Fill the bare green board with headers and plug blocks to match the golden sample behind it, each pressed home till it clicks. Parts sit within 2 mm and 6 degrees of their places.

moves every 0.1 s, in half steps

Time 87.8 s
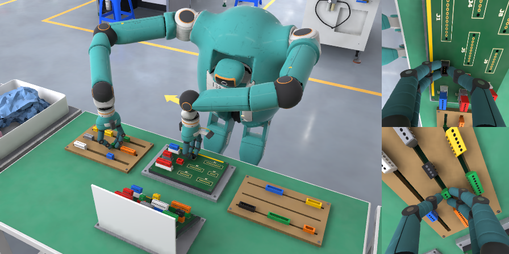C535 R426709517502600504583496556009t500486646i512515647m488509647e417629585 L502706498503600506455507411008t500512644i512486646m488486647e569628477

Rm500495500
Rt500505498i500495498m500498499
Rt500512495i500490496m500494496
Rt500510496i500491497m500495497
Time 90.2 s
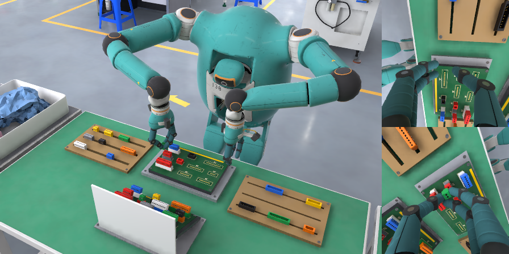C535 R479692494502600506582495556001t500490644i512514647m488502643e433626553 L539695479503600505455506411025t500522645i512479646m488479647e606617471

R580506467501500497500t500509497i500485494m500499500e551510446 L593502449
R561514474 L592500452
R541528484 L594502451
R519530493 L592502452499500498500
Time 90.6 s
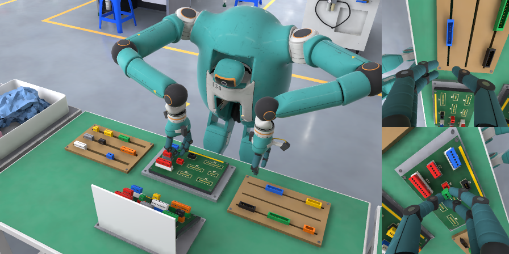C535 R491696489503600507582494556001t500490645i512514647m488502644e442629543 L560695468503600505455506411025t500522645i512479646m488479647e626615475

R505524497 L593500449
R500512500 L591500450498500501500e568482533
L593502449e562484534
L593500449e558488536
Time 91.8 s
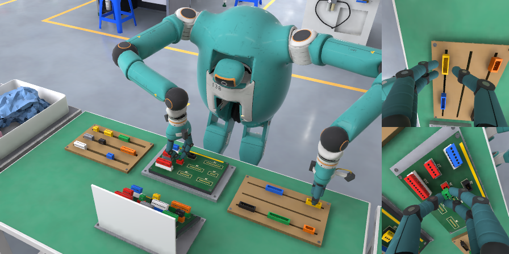C535 R491698489503600506582494556001t500490645i512514647m488502644e442631543 L601705447503600504456505410025t500522645i512479646m488479647e651614488

L498504501
hold
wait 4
R500502500
hold
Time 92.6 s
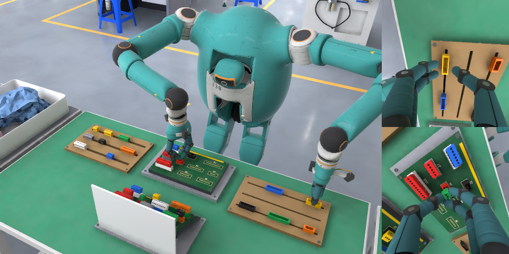C535 R491698489503600506582494556001t500490645i512514647m488502644e442631543 L601705447503600504456505410025t500522645i512479646m488479647e650614488

hold
hold
Rt500508496i500484493m500498499
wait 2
R501500502498502501500 L500502500
R502502504496506502500 L500504500
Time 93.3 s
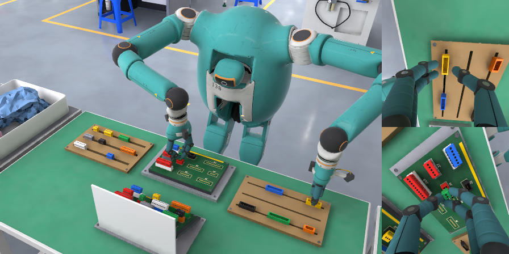C535 R491698489503600505583495555001t500489645i512514647m488502644e442631543 L601705447503600504456505410025t500522645i512479646m488479647e650614488

R500506504496506502500t500510496i500484493m500498499 L500508500
R499508503 L500510500
R500510500i500483493m500497499 L500510500
R499510498 L500510500
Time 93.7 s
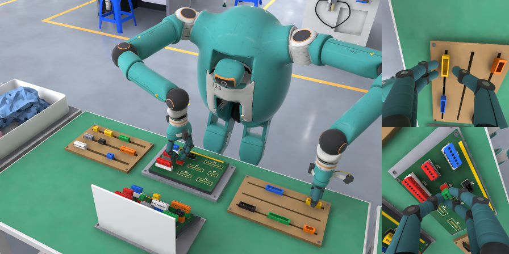C535 R491700490502600504584496554001t500489645i512514647m488501644e442632544 L601707447503600504456505410025t500522645i512479646m488479647e650615487

R500510500 L502510499
R500510500 L502508499
R500508500 L501508502
L501510502
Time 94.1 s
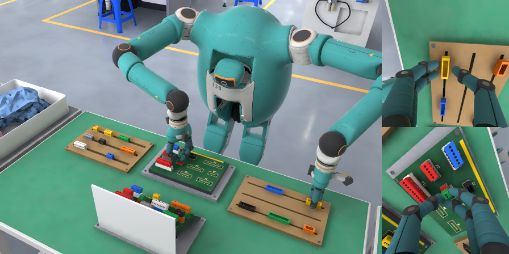C535 R491701490502600504584496554001t500489645i512513647m488501644e442633544 L601709447503600504456505410025t500522645i512479646m488479647e650616487

R500504500t500512495i500482492m500497499 L500510500
Rt500513494
Ri500481491
Rm500497498
hold
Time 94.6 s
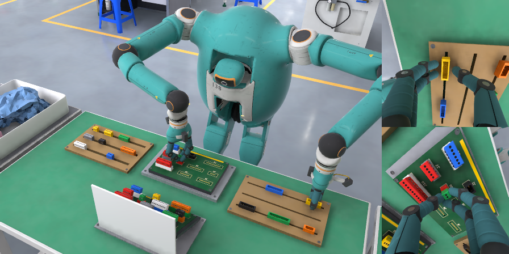C535 R491701490502600504584496554000t500490645i512513647m488501643e442633544 L601710447503600504456505410025t500522645i512479646m488479647e650616487

hold
hold
L499498498
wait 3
R500508500t500519490i500476488m500492496 Lt500495500i500504500m500506500
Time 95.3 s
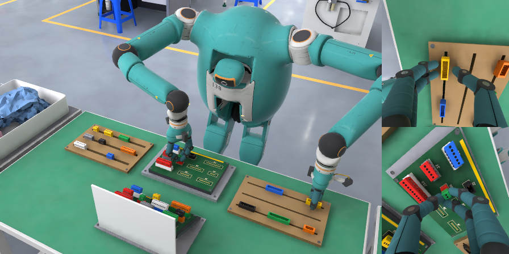C535 R491701490502600504584496554000t500490645i512513647m488501643e442633544 L601710447503600504456505410025t500522645i512479646m488479647e649616487

R500514500t500521489i500475487m500491495
R500518500i500474487m500491496 Lt500495500i500504500m500506500
R501520502t500519490m500491495 Lt500495500i500504500m500506500
R501520502t500519491 Lt500495500i500504500m500506500
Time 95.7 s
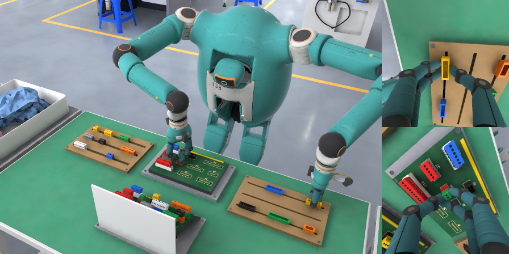C535 R491702490502600504584496554000t500491644i512514646m488498642e442633544 L601710447503600504456505410014t500516646i512484646m488486647e649616487

R501522502t500522488i500478491 Lt500495500i500504500m500506499
Lt500501500i500505500m500501499
L499500498t500494498i500503499m500506498
Lt500484493i500510496m500513495
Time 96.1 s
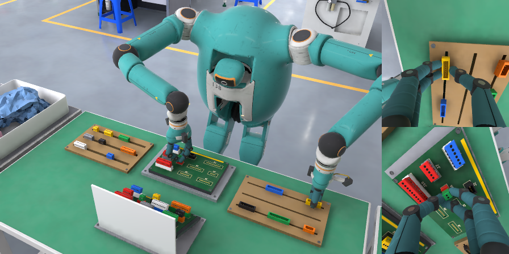C535 R491702489502600504584496554000t500492643i512514646m488497642e442633544 L601710447503600504456505410011t500515646i512486647m488487647e649616487

Lt500475487i500516492m500520491
Lt500474486i500518492m500521490
Li500518492m500522490
hold
hold
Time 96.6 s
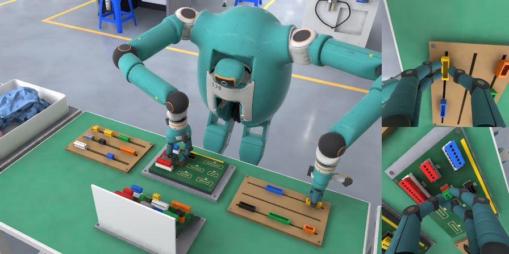C535 R491702489502600504584496554000t500492643i512514646m488497642e442633544 L601710447503600504456505410009t500513645i512486646m488488647e649616487

hold
R503510501t500511495i500488496m500496498 L500484496t500478489i500516493m500520491
R503502501t500501500i500499500m500499500 L498466496t500480490i500515494m500518492
R503502501t500499500i500501500m500502500 L497440499t500481491i500514494m500517493
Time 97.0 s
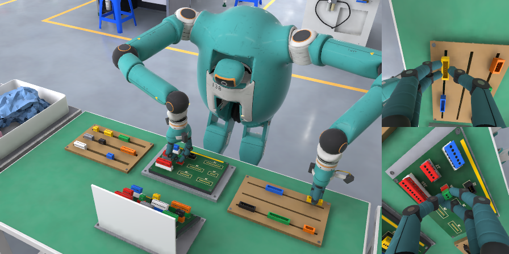C535 R491702489502600504584496554000t500490644i512515647m488498642e442633544 L601705447503600504456505410009t500513645i512486646m488488647e650615487

R503500501t500498500i500502500m500503500 L490424503502500499500t500482491i500513494
R503488501t500497500i500503500m500504500 L457436512t500482492i500513495m500516494
R497476504500496500500t500492500i500508500m500514502 L419462522t500483492i500512495
R472468516500492500500t500489500i500507500m500519503 L400484528e446500462
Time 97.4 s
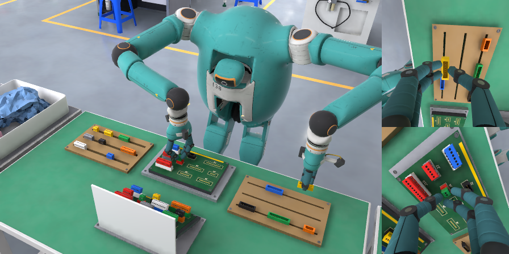C535 R490698490502600504583496556012t500484644i512520647m488506643e442632544 L588693450503600504456505410009t500513645i512486646m488487647e648611486

R446468531500490500500t500491501i500503500m500517504 L394496530
R427482545500488500500t500496501i500499500e445478556 L395500532502500499500
R416496555501486497500m500505502e441482570 L396502529t500484493m500515494
R410502558501486497500m500503501 L396502529
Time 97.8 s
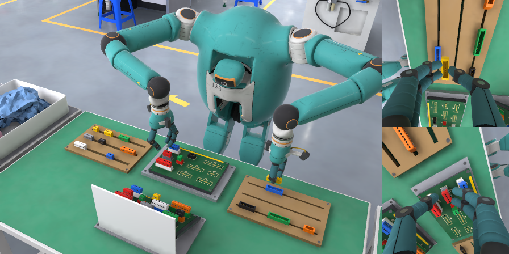C535 R473695501503600504577496563025t500478645i512521647m488519647e430627556 L565692457504600505456506410009t500513645i512486646m488487647e633613477

R410502556500486500500m500502500 L396502529
R410502558500484500500 L394502530
R412502557500486500500 L396500529
R410500556500486500500 L396500529e403508486
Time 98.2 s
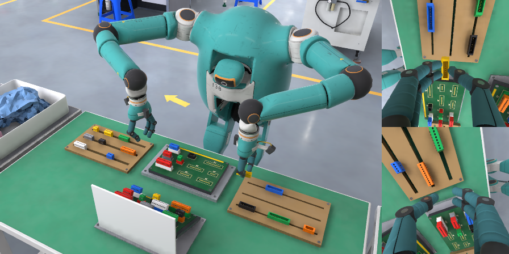C535 R453695513502600503570496571026t500478645i512521647m488521646e420625575 L542692463504600505456506410009t500513645i512486646m488487647e614616471

R410500556502486499500 L396502529e400506492
R410502558502486499500 L396502529
R410502558500486500500 L398502528502500499500
R410500556500486500500 L396500529
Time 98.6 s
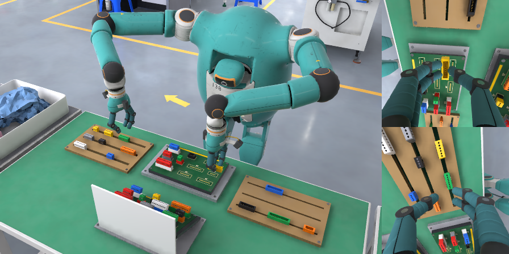C535 R433695526502600504562495579026t500478645i512521647m488521646e415621592 L519692469504600506456507410009t500513645i512486646m488487647e592618471

R410502556500486500500e495474567 L396500529
R410502558500484500500 L402506527
R411500555500484500500 L414516525
R417506553500486500500 L444532517
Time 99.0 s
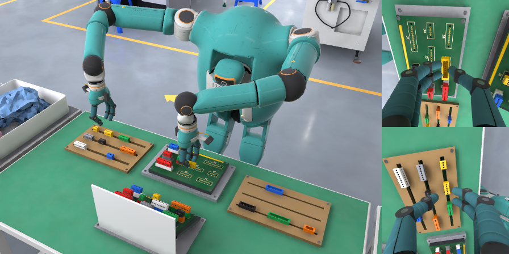C535 R414695539502600504552495585026t500478645i512521647m488521646e415616606 L499695475504600506456508411009t500513645i512486646m488487647e570622476

R425514546500488500500 L472544507
R449528532501490502500 L492542502
R477540516501492502500 L498528501
R492538506500494500500 L499514498
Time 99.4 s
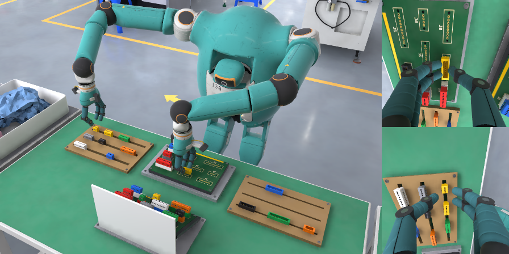C535 R404702545502600505546495589026t500478645i512521647m488521646e415616611 L497702475504600506456507410009t500513645i512486646m488487647e566627478

R496528502500496500500
R500514500
hold
hold
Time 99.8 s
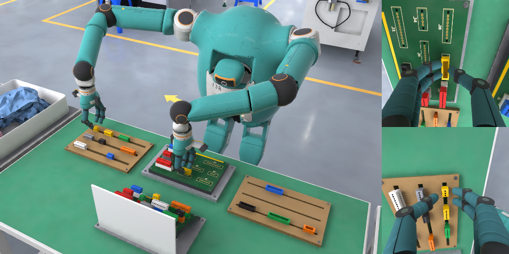C535 R404704545502600505545495589026t500478645i512521647m488521646e415618610 L496702475504600506456507410009t500513645i512486646m488487647e566627478

hold
hold
hold
L501502502
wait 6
R498502501 L501502502500502500500
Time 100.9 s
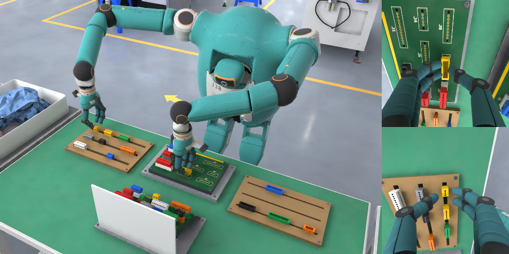C535 R404704545502600505545495589026t500478645i512521647m488521646e415618610 L497703476504600506456507410009t500513645i512486646m488487647e566627478

R498504501 L501504502501508502500
R501508502 L501506502501508502500
R501510502 L500508500500504500500
R500510500 L500512500
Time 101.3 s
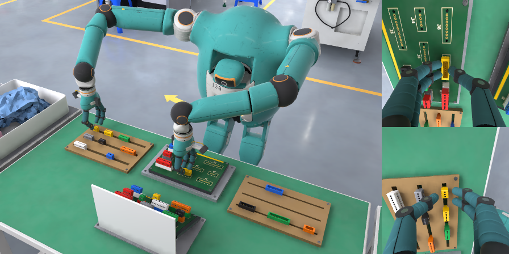C535 R404705545502600505545495589026t500478645i512521647m488521646e415619610 L497704476504600506452507413009t500513645i512486646m488487647e566628478

R500508500 L500512500
R500510500 L500508500
R500510500 L500504500
R500510500
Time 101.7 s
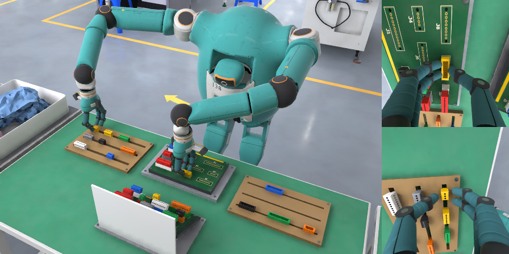C535 R404708545502600505545495589026t500478645i512521647m488521646e414620610 L497705476504600506452507413009t500513645i512486646m488487647e566628478

R500510500
R499508498
hold
hold
